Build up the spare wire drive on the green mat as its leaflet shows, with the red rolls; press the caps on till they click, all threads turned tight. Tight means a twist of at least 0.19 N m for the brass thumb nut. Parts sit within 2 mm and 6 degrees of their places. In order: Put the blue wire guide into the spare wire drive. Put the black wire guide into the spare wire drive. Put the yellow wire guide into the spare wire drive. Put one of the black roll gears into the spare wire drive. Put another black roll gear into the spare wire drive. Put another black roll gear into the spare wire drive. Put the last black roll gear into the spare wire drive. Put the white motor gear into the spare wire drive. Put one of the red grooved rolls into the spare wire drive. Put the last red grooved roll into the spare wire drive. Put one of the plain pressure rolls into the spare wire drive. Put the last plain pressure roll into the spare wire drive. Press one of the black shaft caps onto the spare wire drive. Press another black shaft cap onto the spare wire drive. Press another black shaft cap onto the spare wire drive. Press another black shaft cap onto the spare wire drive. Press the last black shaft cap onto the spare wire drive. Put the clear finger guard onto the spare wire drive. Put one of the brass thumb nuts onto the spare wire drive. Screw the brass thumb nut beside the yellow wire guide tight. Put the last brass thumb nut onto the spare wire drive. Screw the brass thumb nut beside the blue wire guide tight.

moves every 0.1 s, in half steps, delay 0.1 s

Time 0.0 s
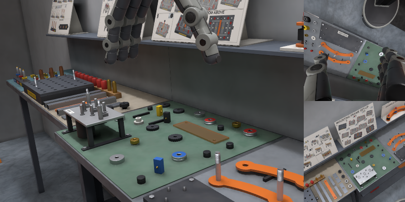C516 R503519390500600500420500560152t500408676i530590678m500590678r470590678e412438354

hold
B505500500
B518500500
B533500500
B544500500
B548500498
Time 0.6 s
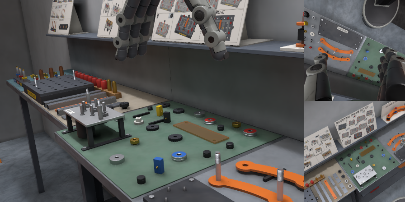C516 R509519399500600500420500560152t500408676i530590678m500590678r470590678e416438360

B545500497
B534500497
B517500499
hold
hold
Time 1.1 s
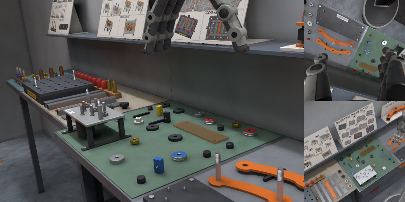C516 R520520412500600500420500560152t500408676i530590678m500590678r470590678e428438376

hold
hold
hold
hold
hold
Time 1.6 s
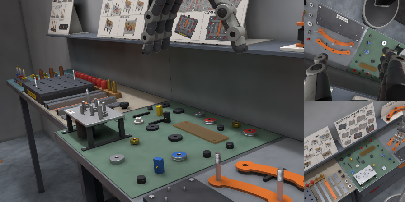C516 R519519411500600500420500560152t500408676i530590678m500590678r470590678e428438376

hold
Ri500502499r500502499
Ri500509496r500509496
Ri500517491r500517491
Ri500523488r500523488
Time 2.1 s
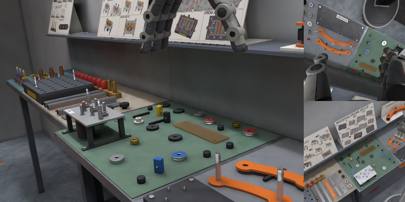C516 R519519411500600500420500560152t500408676i530595676m500590678r470595676e428438375

Ri500520488r500520488
Ri500516489r500516489
Ri500510491r500510491
Ri500509492r500509492
Ri500505496r500505496
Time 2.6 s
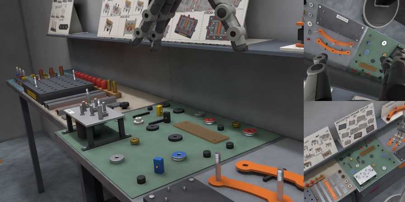C516 R519519411500600500420500560152t500407676i530619662m500590678r470619662e428438375

R499500502500502500500t500507500i500505496m500494500r500505496
R496500505500504500500t500512500m500488500
R493498507500508500500t500511500m500489500
R486498512500516500500t500509499m500490499
R483498517500522500500t500508499m500490499
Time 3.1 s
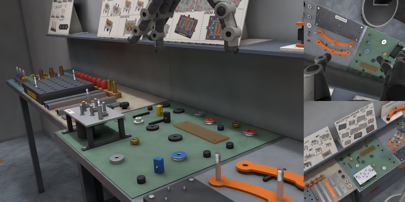C516 R518519412500600500423500564136t500419676i530623658m500578679r470623658e427438376

R478496524500528500500t500507500m500489500
R474496526500534500500t500507500m500488500
R472496529500536500500t500507500m500488500
R472496529500536500500t500507500m500488500
R473496527500534500500t500508499m500488500
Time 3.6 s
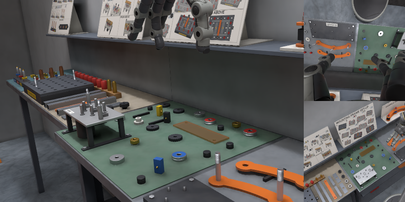C516 R512519419500600500446500584108t500429676i530623659m500561678r470623659e422434380

R473496527500534500500t500508499m500488500
R472496529500536500500t500509499m500488495
R472498529500536500500t500509500m500488490
R474498528502534501500t500510500m500487483
R476498527502530501500t500510501m500488487e486492509
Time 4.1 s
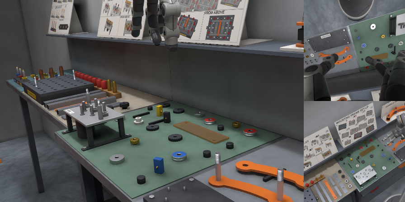C516 R504518427500600500478501598077t500441676i530623659m500541671r470623659e416430387

R480496520500526500500t500510499m500489492e487494508
R484498515500520500500t500512492m500490497
R489498512500514500500t500512488m500494500
R493498507500508500500t500512484m500495500
Rt500512488
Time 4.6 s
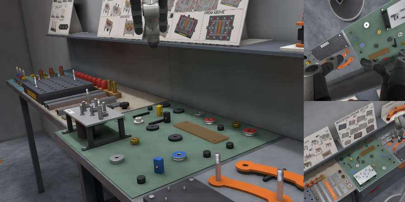C516 R500517432500600500498500600044t500458667i530623659m500526660r470623659e413428389

Rt500509493
Rt500507498
Rt500505500
Rt500505501
R500502500t500504500m500498499
